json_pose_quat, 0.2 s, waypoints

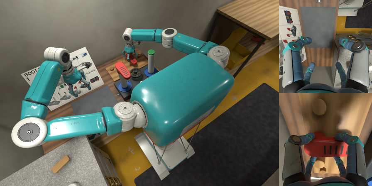R 601 -56 65, 5 2 -100, -69 72 -2, 69, tips 0 -43 123, 40 0 123, 0 40 123, -43 0 123. L 347 378 309, 0 -2 -100, -71 -71 1, 87, tips 0 50 123, 50 0 123, 0 -50 123, -49 0 123. Base. Camera -196 328 914, 47 -25 -85, -55 -83 -6
{"right": {"position": [0.601, -0.056, 0.065], "rotation": [0.026, -0.371, 0.928, 0.000], "gripper": 0.069, "thumb": [0.000, -0.043, 0.123], "index": [0.040, 0.000, 0.123], "middle": [0.000, 0.040, 0.123], "ring": [-0.043, 0.000, 0.123]}, "left": {"position": [0.347, 0.378, 0.309], "rotation": [0.007, 0.923, -0.384, 0.003], "gripper": 0.087, "thumb": [0.000, 0.050, 0.123], "index": [0.050, 0.000, 0.123], "middle": [0.000, -0.050, 0.123], "ring": [-0.049, 0.000, 0.123]}, "base": [0.000, 0.000, 0.000]}

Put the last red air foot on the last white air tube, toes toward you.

{"right": {"position": [0.601, -0.055, 0.065], "rotation": [0.024, -0.375, 0.927, -0.001], "gripper": 0.052, "thumb": [0.000, -0.010, 0.111], "index": [-0.004, 0.000, 0.101], "middle": [0.000, -0.004, 0.101], "ring": [0.003, 0.000, 0.102]}, "left": {"position": [0.346, 0.379, 0.310], "rotation": [0.006, 0.924, -0.384, 0.005], "ring": [-0.050, 0.000, 0.123]}, "base": [0.000, 0.000, 0.001]}
